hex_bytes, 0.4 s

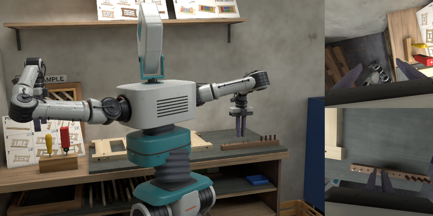R 439 524 1821, -1 100 0, 97 1 23, 18. L -540 314 1359, 0 100 0, -17 0 98, 128. Base. Camera 620, -1 19 98, 100 4 0

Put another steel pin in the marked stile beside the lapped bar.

7549BC8267F37F7830DCB800800800800800800000800800800
